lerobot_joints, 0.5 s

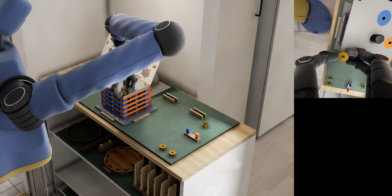R joints 118 22 -102 125 -74 20 166, 567 7 158, 0 0 -100, 90 44 0, 19, tips 0 -23 159, 15 18 160, -15 18 160. Torso joints 609. Camera -184 -1652 1247, 40 75 -52, 89 -46 0
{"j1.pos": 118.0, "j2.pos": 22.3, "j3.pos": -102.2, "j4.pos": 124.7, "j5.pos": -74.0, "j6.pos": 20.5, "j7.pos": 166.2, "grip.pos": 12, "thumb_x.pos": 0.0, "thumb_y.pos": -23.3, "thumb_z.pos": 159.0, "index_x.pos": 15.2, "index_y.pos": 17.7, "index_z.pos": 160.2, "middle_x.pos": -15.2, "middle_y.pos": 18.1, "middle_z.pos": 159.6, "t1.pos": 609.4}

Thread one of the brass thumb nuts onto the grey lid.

{"j1.pos": 121.5, "j2.pos": 21.7, "j3.pos": -106.1, "j4.pos": 124.8, "j5.pos": -69.9, "j6.pos": 21.6, "j7.pos": 130.4, "grip.pos": 20, "thumb_x.pos": 0.0, "thumb_y.pos": -30.1, "thumb_z.pos": 159.4, "index_x.pos": 15.2, "index_y.pos": 25.1, "index_z.pos": 160.5, "middle_x.pos": -15.2, "middle_y.pos": 25.2, "middle_z.pos": 159.8, "t1.pos": 609.1}
